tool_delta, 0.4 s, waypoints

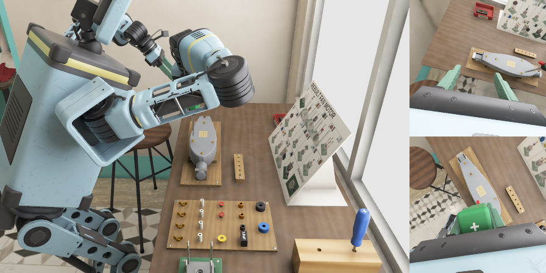R -40 468 1117, 12 94 31, 94 0 -35, 42. L -136 467 1349, 63 77 2, 2 0 -100, 75. Base. Camera 716, 0 49 87, 100 0 0

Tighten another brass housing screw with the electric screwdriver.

R499498500500500500490 L500500500 B500500500
